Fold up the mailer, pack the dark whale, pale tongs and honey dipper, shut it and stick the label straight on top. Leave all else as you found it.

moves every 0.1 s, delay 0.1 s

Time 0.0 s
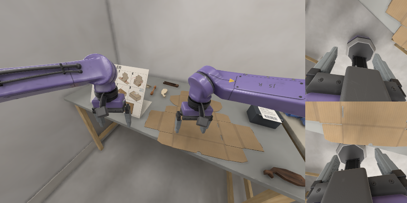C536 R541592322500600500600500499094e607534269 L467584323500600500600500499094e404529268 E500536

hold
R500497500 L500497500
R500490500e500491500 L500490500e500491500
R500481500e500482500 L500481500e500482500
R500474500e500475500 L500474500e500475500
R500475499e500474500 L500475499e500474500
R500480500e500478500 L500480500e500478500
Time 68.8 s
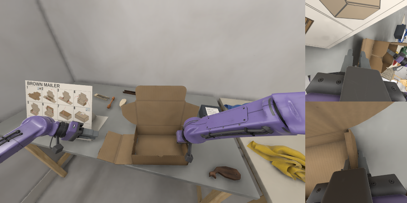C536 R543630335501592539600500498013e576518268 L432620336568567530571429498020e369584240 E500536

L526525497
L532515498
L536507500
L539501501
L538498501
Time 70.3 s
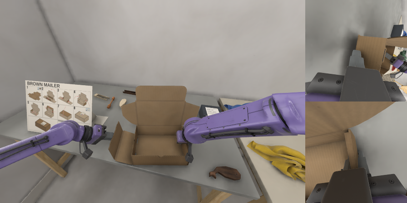C536 R543630335501592540600500498013e576518268 L458620334565566537571430499000e371571249 E500536

L502499501504496501540
L511494501504496502540
L521489501502498502524e506483513
L529488501e511470521
L534490501e514467525
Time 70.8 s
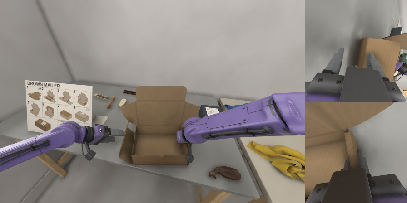C536 R543630335501592540600500498013e576518268 L461617334562565543573431500063e372569250 E500536

L544491501500501496500
L552491500500501491500
L546489500500501490500
L533489500
L519496501500500505500
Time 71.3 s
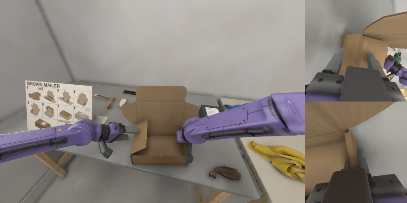C536 R543630335501592540600500498013e575518268 L480613334567561542568426500063e380555262 E500536

L511505501500500516500e532459514
L504513502500500526500e542452515
L500516502500500530500e547454514
L495518502500500531500
L493518502500500529500
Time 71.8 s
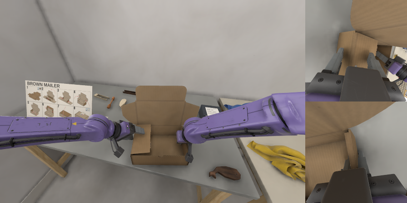C536 R543630335501592540600500498013e575518268 L485614334551575542583444499064e394537268 E500536

L491516502500500528500
L490515502500500526500
L493517502500500524500e545484510
L496519501500499521500e543490512
L499515501500500514500e531495510
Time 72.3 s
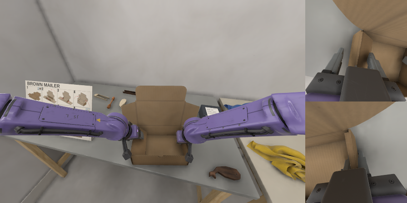C536 R543630335501592540600500498013e575518268 L481621334516589543599483499064e415525273 E500536

Le516497505
hold
hold
hold
L500506502499500504463
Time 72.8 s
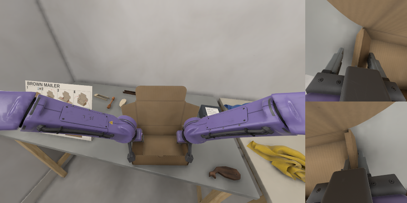C536 R543630335501592540600500498013e575518268 L481625334505590543600495499064e423523275 E500536

L500512501499500507500
L500515501500500507500
L497514501
L497514501
L498515501499500501500
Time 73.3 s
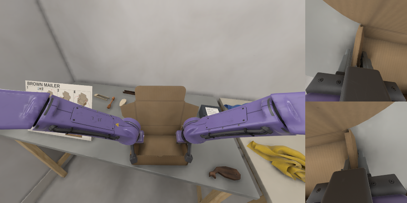C536 R542630335500592540600500498013e575518268 L481628334499590543600501499028e429523277 E500536

L498516501
L498518502
L498518503
hold
hold
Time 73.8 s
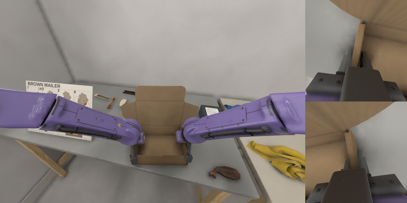C536 R542631336500592540600500498013e575518269 L481631334499591540600502499027e430524279 E500536

hold
L498509504
L498504504
L498500504
L498497505e501497496
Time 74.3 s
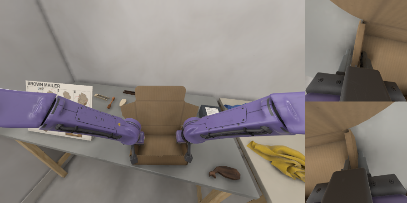C536 R542630335500592540600500498013e575518268 L481630334499592539600502499027e429524279 E500536

L499497504e500498497
hold
hold
hold
L500501502501500500473
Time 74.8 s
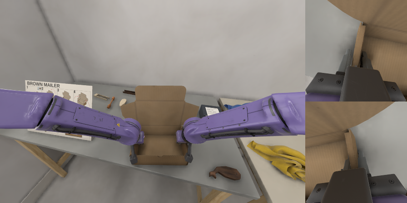C536 R542630335500592540600500498013e575518268 L481629334498591542600502499027e429524277 E500536

L500502502501500501500
L501502502501500503500
hold
hold
hold
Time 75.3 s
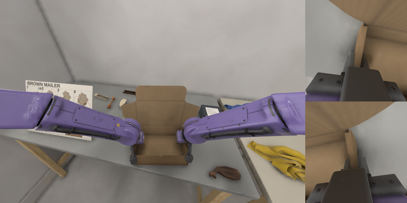C536 R543630335501592540600500498013e575518268 L481629334499591542600502499013e430523277 E500536

hold
hold
L500505502500499503508
L499508502
L499512502
L499515502
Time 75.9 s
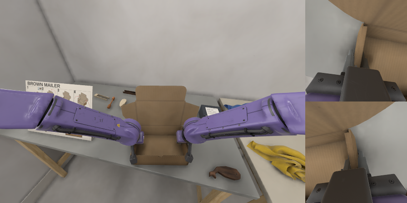C536 R543630335501592540600500498013e575518268 L481629334498590543600503499014e430523278 E500536

L499517502500499502508
L499518502
L500516503
hold
hold
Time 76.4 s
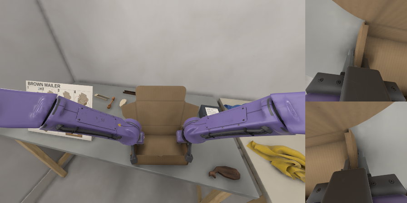C536 R543630336501592540600500498013e575518269 L481630334498591540600503500015e430524279 E500536

R500502503500500500500 L500502503500500500500
hold
hold
R500502502500500500500
hold
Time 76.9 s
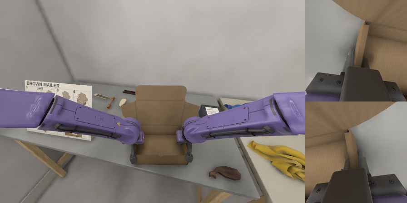C536 R543630335501592540600500498013e576518268 L481630334498592539600502500014e429524278 E500536

R500500501 L500500501500500500500
hold
hold
L500501500
hold
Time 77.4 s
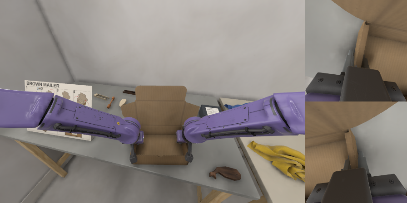C536 R543630335501592540600500498013e576518267 L481630333499592538600501500014e429524278 E500536

R500500500 L500500500500500500500
hold
hold
hold
R500500500500500500540 L500500500500500500540
R500500500500500500540 L500500500500500500540
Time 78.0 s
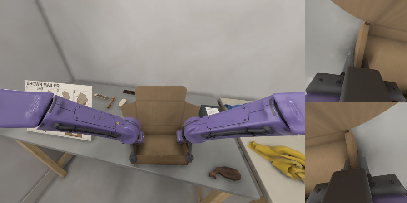C536 R543630335501592540600500498013e575518267 L481630333499592538600501500014e428524278 E500536

R500501500500500500540 L500501500500500500539
R500502500500500500522
hold
hold
hold
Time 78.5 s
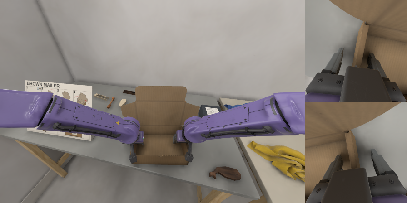C536 R543630335501592540600500498075e576518267 L481630333499593538600501499065e428524278 E500536

hold
R500485495498500500500 L500490495496500500500
R500469489493499500500 L500478489492500500500
R500454484489499500500 L500462485488500500500e474500489
R500450482487496499500 L499453483488503500500e472500487
R503451484489486496500 L494449486490513502500e467503485
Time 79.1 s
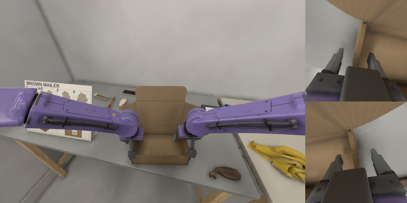C536 R543619331501595532600500499075e585518263 L481621330499596529600501499065e423524276 E500536

R506454488492474493500e541514489 L487449491493525505500e464506484
R512459493495464491500e549527497 L477456497496535507500e460513487
R518464497497460491500e550534503 L468464502498540508500e458519489
R524470503498459491500e547538506 L459475508499542508500e456524491
R528475506498458490500e538534503 L452483512499542508500e457529491
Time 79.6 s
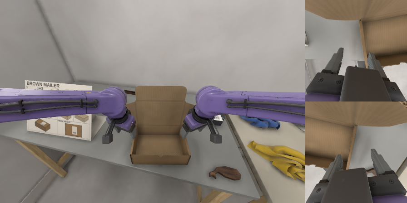C536 R547600327500597522590491542075e604525258 L472601327502598520590507456065e406528269 E500536

R532479509499458490500e530529501 L446491515500542509500e460532492
R536482510499458490500e524525498 L443497517500543509500e463534492
R540485513499458491500e522524497 L442502518500543510500e467534492
R543489515499458491500e519525498 L442506518500542510500e472534492
R546492517499458491500e518525498 L442510517500542511500e476533492
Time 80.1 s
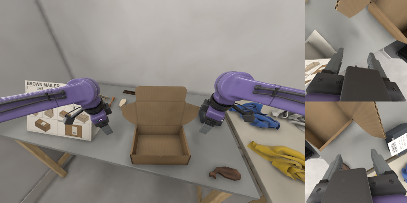C536 R562591331499598521544482588075e619539258 L449599334503598519543516411065e389542265 E500536

R545495517500461491500e515523499 L446511516500539511500e480530492
R532497512500473493500e510515499 L462509511500528508500e488520495
hold
hold
L499501500
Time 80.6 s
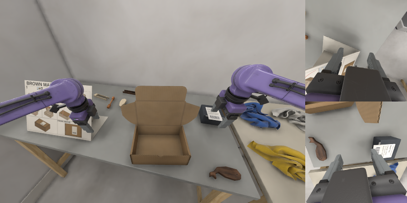C536 R577589337500598520501480598075e624547257 L432602339500598518499518402065e381553262 E500536

hold
R500500500500500500500
hold
hold
L499499499
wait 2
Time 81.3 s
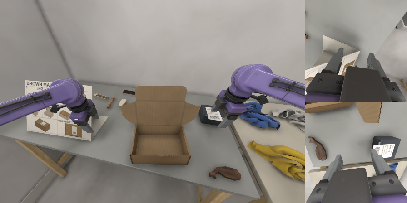C536 R577589337500598520501480598075e624547258 L432602338500598518499518402065e381553262 E500536

L500500500
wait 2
R500499500 L500499500
R500495500e500495500 L500495500e500495500
R500489500e500489500 L500488500e500489500
R500481500e500482500 L500481500e500481500
R500476499e500477500 L500476499e500477500
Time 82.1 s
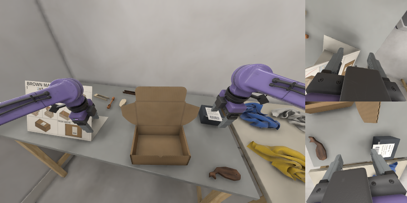C536 R577589337500598520501480598075e624547257 L432601338500598518499518402065e381553262 E500536

R500470499e499473500 L500471499e500473500
R500469500e499472500 L500469500e501472500
R500471500e499473500 L500471500e501473500
R500476500e500475500 L500475500e500475500
R500477500e500475500 L500476500e500476500
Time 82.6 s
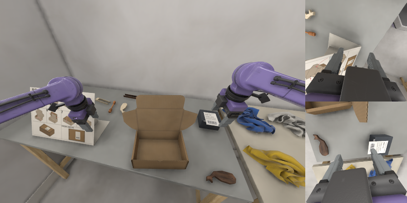C536 R577587337500598520501480598075e624546258 L431600339500598518499518402065e381552262 E500536

R500476500e500475500 L500476500e500475500
R500474500e500475500 L500474500e500475500
R500475500e500476500 L500475500e500475500
R500477500e500477500 L500477500e500476500
R500477500e500477500 L500477500e500477500
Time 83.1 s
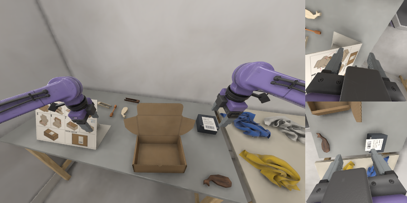C536 R577587337500598520501480598075e624546258 L431600339500598518499518402065e381552262 E500536

R500477500e500477500 L500477500e500477500
R500476500e500477500 L500476500e500477500
R500477500e500477500 L500477499e500477500
R500477500e501477500 L500478499e500477500
R500476500e500476500 L501477500e500476500
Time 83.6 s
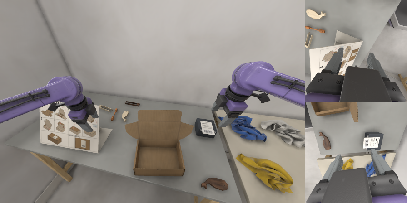C536 R577587337500598520501480598075e624546258 L431600339500598518499518402065e381552262 E500536

R500476499e500476500 L500477500e500476500
R500476499e500476500 L500476500e500476500
R500479500e501477500 L500478500e499477500
R500484500e502480500 L500483500e499480501
R500491500 L500491500e499487501
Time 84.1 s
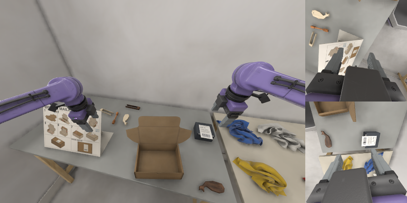C536 R577588337500598520501480598075e624547258 L432600338500598518499518402065e381552262 E500536

hold
hold
L500499500
hold
hold
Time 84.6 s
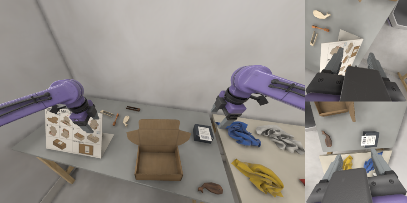C536 R577590337500598520501480598075e624547258 L432602338500598518499518402065e381553262 E500536

hold
B500500503
B500500511
B500500523
B500500535
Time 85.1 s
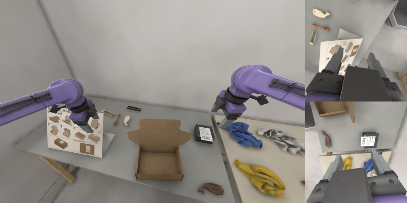C536 R576590337500598520501480598075e624547257 L431602338499598518499518402065e381553263 E500536

R498499500 L498500499 B500500546
B500500556
R498499501 L498500499 B500500564
B500500571
B500500577
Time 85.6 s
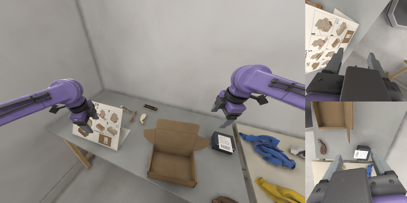C536 R576590337500598520501480598075e625547255 L431602338500598518499518402065e382553265 E500536

R499500500 B500500581
L499500499 B500500583
B500500584
B500500584
B500500581
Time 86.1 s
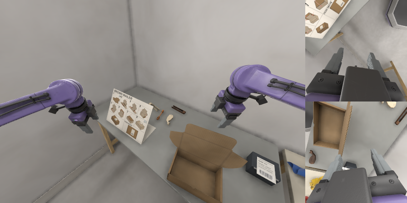C536 R576590337500598520501480598075e625547254 L431602338500598518499518402065e382553265 E500536

L500499500 B500500577
B500500571
B500500563
B500500554
R501500499 L501500500 B500500544
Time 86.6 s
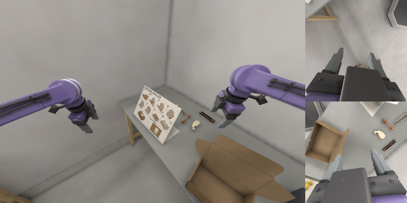C536 R576590337500598520501480598075e625547256 L431602338500598518499518402065e381553264 E500536

L502500500 B500500534
R502500499 B500500523
L502499500
R502500499 L502499501 B505500503
B516500499
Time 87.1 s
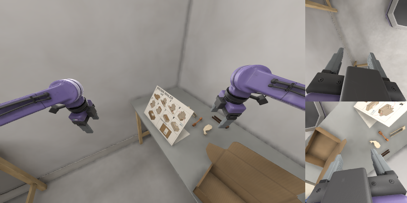C536 R576590337500598520501480598075e624547258 L431602338500598518499518402065e381553262 E500536

B531500500
B544500500
B555500500
B562500500
L500501501 B565500500
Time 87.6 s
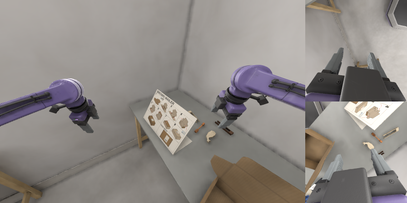C536 R577590337500598520501480598075e624547254 L432602339500598518499518402065e381553259 E500536

B565500501
B562500501
B556500501
B547500500
B535500500
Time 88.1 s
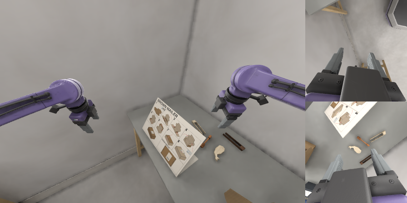C537 R576590336500598520501480598075e624547254 L432602338500598518499518402065e381553259 E500536

B521500500
B507500499
B500500495
B499500488
B500500480
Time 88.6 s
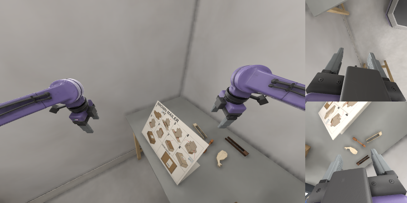C536 R576589337500598520501480598075e624547259 L432602339500598518499518402065e381553262 E500536

R502501503 L501501503 B500500472
B500500464
B500500457
R501499497 L502499498 B500500451
B500500445
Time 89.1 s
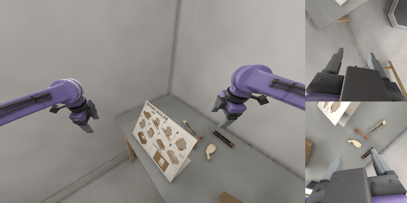C536 R577590337500598520501480598075e624547259 L432602338500598518499518402065e380553260 E500536

L501500500 B500500439
B500500434
L501500501 B500500429
R501500499 L501499500 B500500425
B500500420
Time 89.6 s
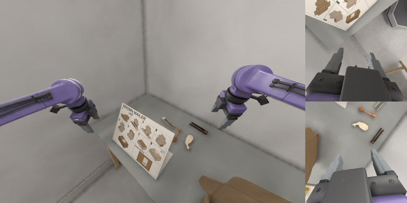C536 R577590336500598520501480598075e623547260 L432602338500598518499518402065e380553259 E500536

B500500417
B500500414
B500500413
L500500500 B500500411
B500500410
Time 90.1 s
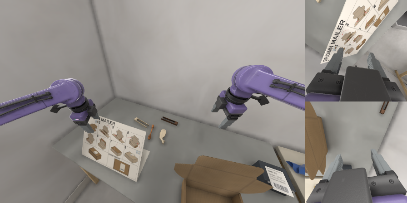C536 R577590336500598520501480598075e623548261 L432602339500598518499518402065e380553259 E500536

L501500500500501500500 B500500410
R501500499 B500500411
B500500412
B500500413
L499499499 B500500416
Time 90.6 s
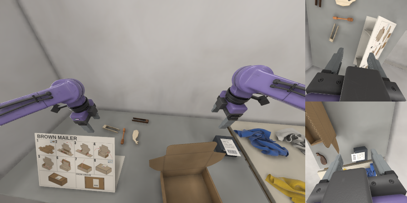C536 R577590336500598520501480598075e623548261 L432602339500598518498518402065e380553259 E500536

B500500419
B500500423
R499499500 B500500427
B500500433
B500500438
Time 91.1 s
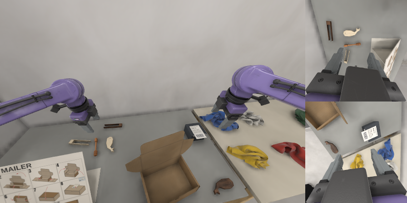C536 R577590336500598520501480598075e624548260 L432602339500598518498518402065e380553260 E500536

L499500499 B500500444
R499500500 B500500450
B500500457
B500500463
L499500500500499500500 B500500470
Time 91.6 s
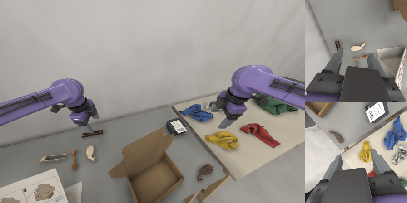C536 R577590336500598520501480598075e624547259 L432602339500598518498518402065e380553261 E500536

B500500478
R499500500 B500500486
R498499501 L498500499
hold
hold
